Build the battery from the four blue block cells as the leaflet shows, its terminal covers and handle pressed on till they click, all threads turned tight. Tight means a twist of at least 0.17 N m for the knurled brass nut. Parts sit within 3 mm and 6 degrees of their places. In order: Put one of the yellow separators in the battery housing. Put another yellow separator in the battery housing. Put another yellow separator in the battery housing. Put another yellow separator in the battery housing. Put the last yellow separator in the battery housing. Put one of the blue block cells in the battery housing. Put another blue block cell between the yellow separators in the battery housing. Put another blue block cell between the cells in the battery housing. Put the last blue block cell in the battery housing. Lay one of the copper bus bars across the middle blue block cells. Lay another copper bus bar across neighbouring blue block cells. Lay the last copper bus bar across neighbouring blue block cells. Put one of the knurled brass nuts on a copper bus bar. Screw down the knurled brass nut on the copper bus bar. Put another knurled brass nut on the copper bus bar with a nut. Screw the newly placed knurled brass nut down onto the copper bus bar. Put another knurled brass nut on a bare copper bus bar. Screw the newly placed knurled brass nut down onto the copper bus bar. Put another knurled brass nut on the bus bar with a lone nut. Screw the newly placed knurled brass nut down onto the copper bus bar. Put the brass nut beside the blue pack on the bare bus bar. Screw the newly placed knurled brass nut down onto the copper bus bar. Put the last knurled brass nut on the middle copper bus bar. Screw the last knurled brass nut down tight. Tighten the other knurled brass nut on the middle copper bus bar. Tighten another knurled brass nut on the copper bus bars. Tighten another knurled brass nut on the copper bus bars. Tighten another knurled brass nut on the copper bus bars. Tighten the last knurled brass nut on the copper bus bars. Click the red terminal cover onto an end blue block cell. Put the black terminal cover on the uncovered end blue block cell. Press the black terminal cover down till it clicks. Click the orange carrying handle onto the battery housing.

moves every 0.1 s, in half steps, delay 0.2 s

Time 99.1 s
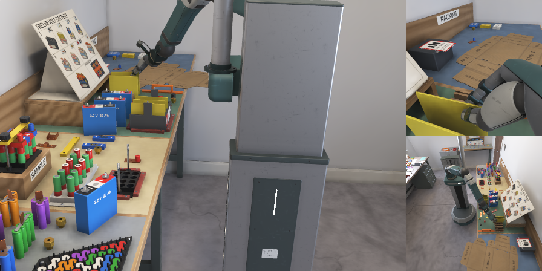C522 R432628736432574503506501600000t515540624i520553625m504553625e507529656

R504400493
R523406469
R545430440
R561462417
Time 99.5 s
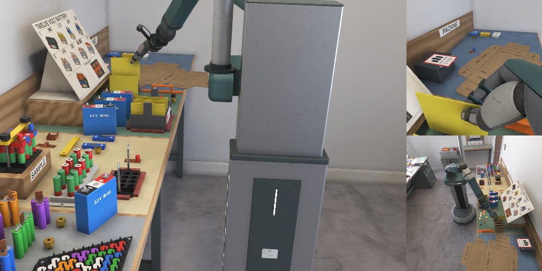C522 R432611735432574504506501600000t515540624i520553625m504553625e510517652

R567488407
R570500401
R572502403497500500500
R573502401
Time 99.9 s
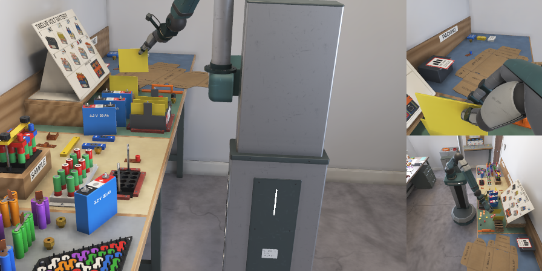C522 R444601720432574504506501600000t515540624i520553625m504553625e517499644

R572502405
R562502416
R553502429
R539502446
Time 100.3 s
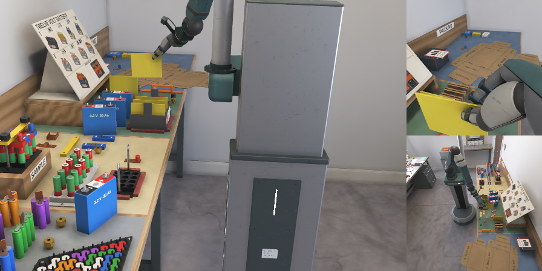C522 R460601700432573503506501600000t515540624i520553625m504553625e523488636

R527502462
R513502480
hold
hold
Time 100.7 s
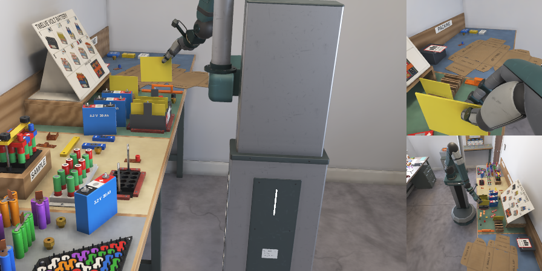C522 R469601689432573503506501600000t515540624i520553625m504553625e527484631

hold
R500500511503502503500
R501500525509502505500
R501502531512504508500
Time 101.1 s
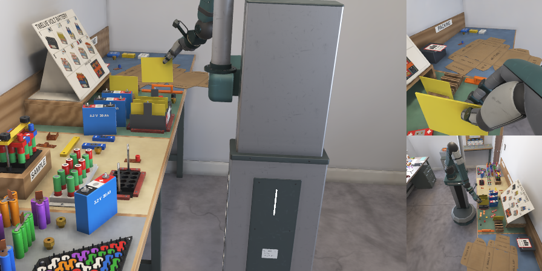C522 R469602688432574503506502600000t515540624i520553625m504553625e527484631

R502502530510504507500
R502500518507502504500
hold
hold
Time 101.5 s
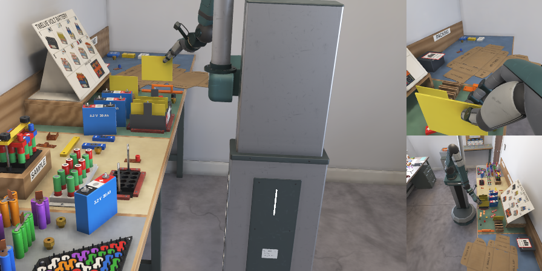C522 R469602694429570509508496600000t515540624i520553625m504553625e526486635

hold
B496500500
B484500500
B467500500
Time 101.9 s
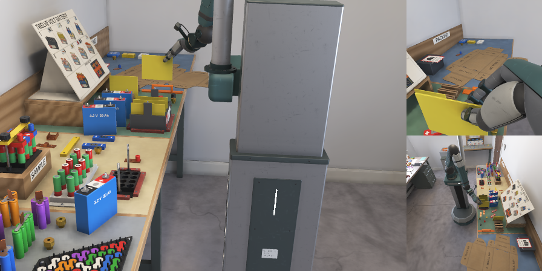C522 R469602695429570510509494599000t515540624i520553625m504553625e526487635

R501496493 B454500500
B448500500
B450500500
B460500500
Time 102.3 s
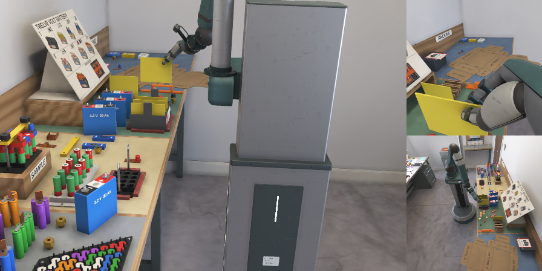C522 R469602683429570510509494599000t515540624i520553625m504553625e525487624

B476500500
hold
hold
hold
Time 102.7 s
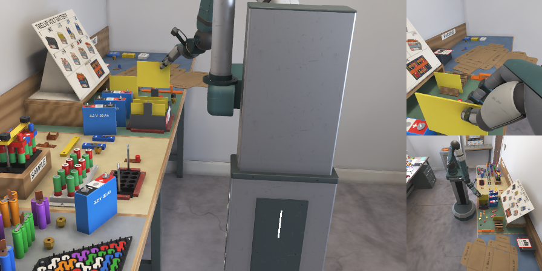C522 R468601665429570511509494599000t515540624i520553625m504553625e524487607

hold
hold
hold
hold
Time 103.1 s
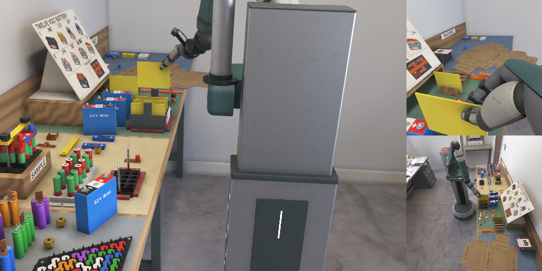C522 R468602666429570510509494599000t515540624i520553625m504553625e524487607

R499516501
R499534504
R499552507
R497560509501500499500
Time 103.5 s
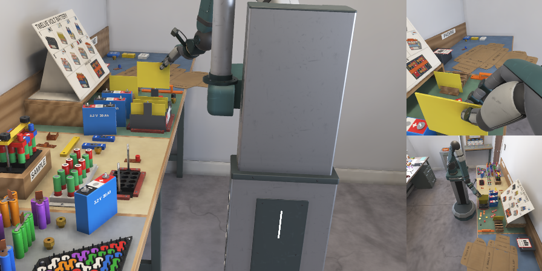C522 R468603666429570510509494599000t515540624i520553625m504553625e524488608

R497552506t501517493m500495498
R499536504
R501518501
hold
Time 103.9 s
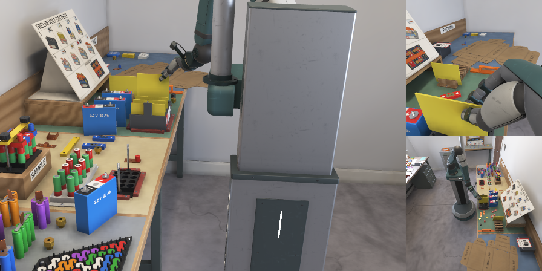C522 R467614668429570510508494599000t515540624i520553625m504553625e519496615

hold
R500500500
hold
R500500500497502500500
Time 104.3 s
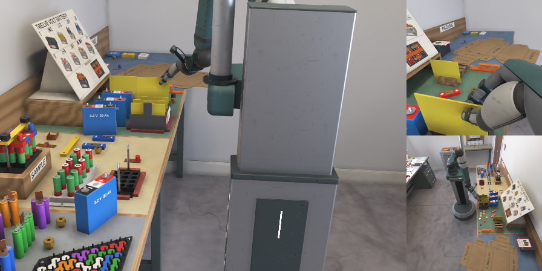C522 R467616668430570511508493599000t515541624i520553625m504553625e518499616

R501500501
R502502504496502502500
R502504504496502502500
R501504501496502502500
R501506501497502500500
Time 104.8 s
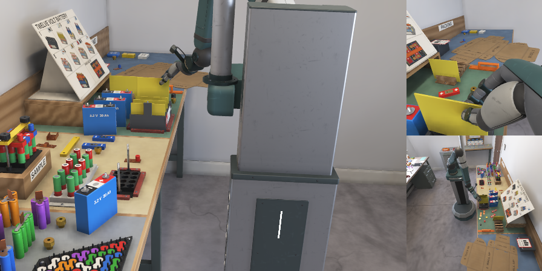C522 R467617668429570510510495599000t515541624i520553625m504553625e518499616

R501510501
R501512501
R500508500
hold
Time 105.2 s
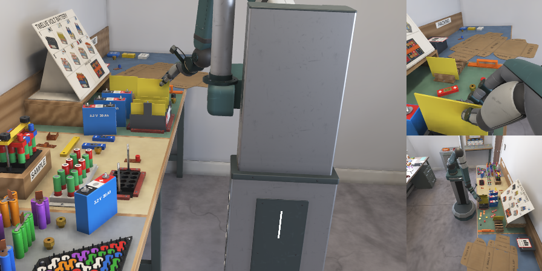C522 R468618669429570509511498599000t515541624i520553625m504553625e518499617

hold
R500520497
R500538497
R498550496
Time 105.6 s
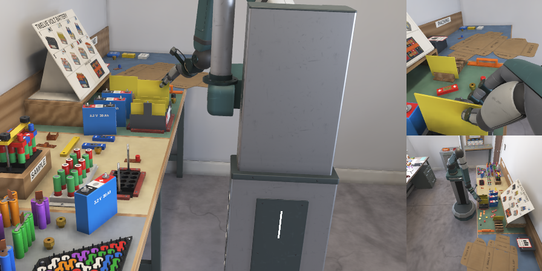C522 R468619669429570509511498599000t515541624i520553625m504553625e517500618

R498548496
R500538497500500500500
R500526497
hold
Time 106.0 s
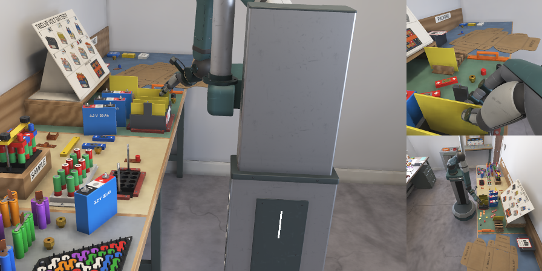C522 R467629668429570509511498599000t514540624i520553625m504553625e514508622

hold
hold
R500502500
Rt502512495i500491496m500496498
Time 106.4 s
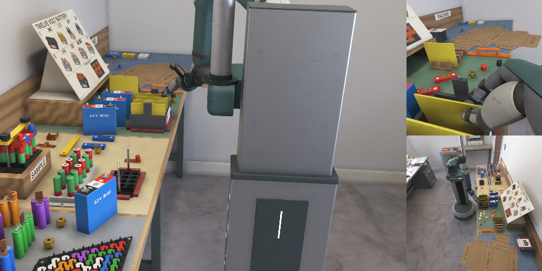C522 R467632668429570509510498599000t514540624i520553625m504554625e513511623

Rt501504499i500497499m500499500
Rt500499500i500501500m500501500
Rt500497500i499503500m500503500
Rt500495500i499505500m500505500
Rt500494500i500507500m500507500
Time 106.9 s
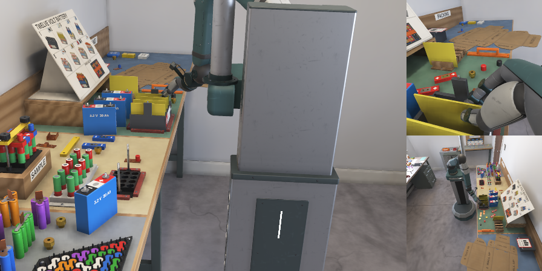C522 R467632668429570509510498599000t515539624i521554626m503554625e513511623

Rt500496500m501504500
Ri501503500
hold
hold
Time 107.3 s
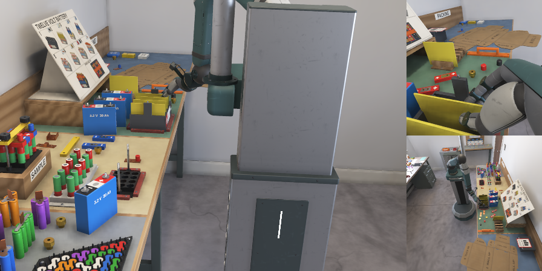C522 R467632668429570509510498599012t515533624i520560625m504561625e512511623

hold
R500478500
R499456501
R493430507500500500500
R484422518
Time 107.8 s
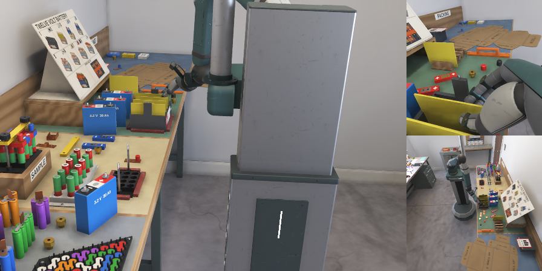C522 R467631668429570509510498599013t515533624i521561625m504561625e513510622

R458440548499498499500
R432472576498498496500
R417496592497496494500
R416506596497496494500
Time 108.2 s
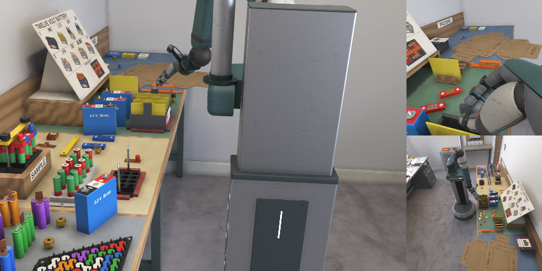C522 R465618671429570509510498599013t515533624i521561625m504561625e517500617

R419508596498498496500
R420508595497498497500
R428510586497498497500
R440508573500498497500
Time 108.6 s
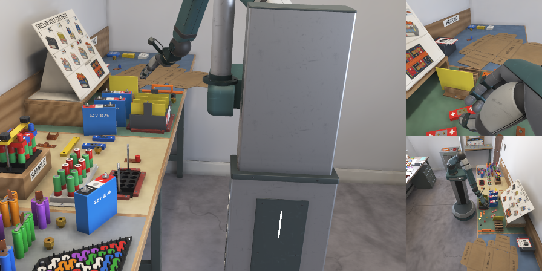C522 R445617692432573505507500600013t515533624i521561625m504561625e512509621

R455506554
R470504538500500500500
R485504522
R496502510500500500500
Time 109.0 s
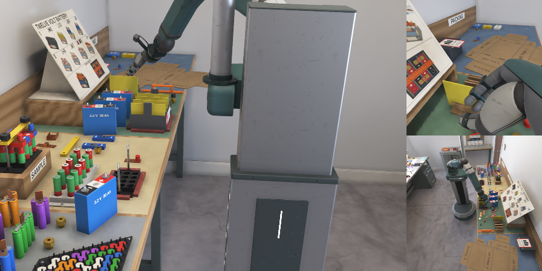C522 R432618707433574503506501600013t515533624i521561625m504561625e508521625

R501500501
hold
B501500500
B510500500
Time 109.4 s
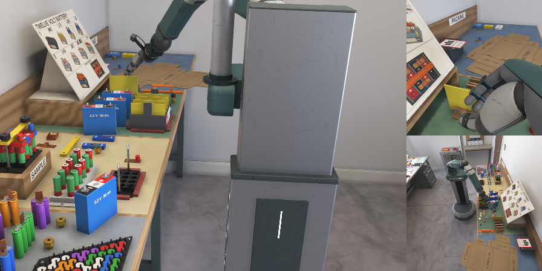C522 R430619709434575503506501600013t515533624i521561625m504561625e507524626

B525500500
B539500500
B544500501
B538500501
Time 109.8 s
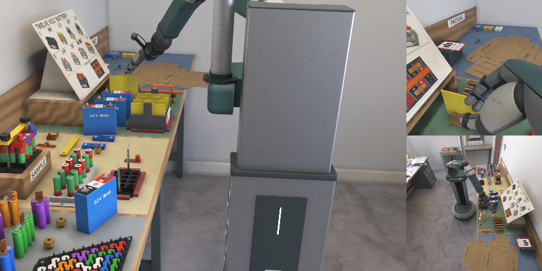C522 R430618713433575503506501600013t515533624i521561625m504561625e508524631

B524500501
hold
hold
hold
